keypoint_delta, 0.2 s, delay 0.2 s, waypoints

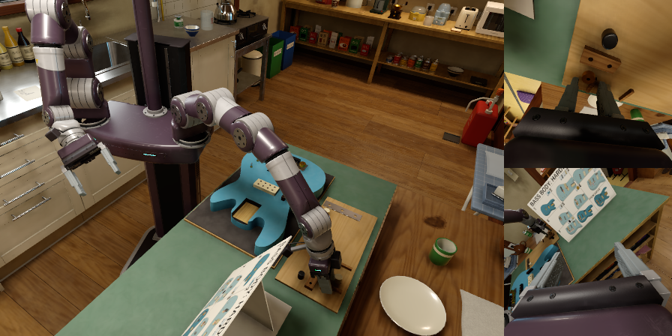R -376 595 676, 61 49 -62, -79 37 -49, 94. L 259 791 519, 32 94 -11, 35 -1 94, 36. Base. Camera 1684, 4 61 79, 100 -6 0

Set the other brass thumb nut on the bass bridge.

R500500500500500501500500501 L500506500499501500499501500 B499501499
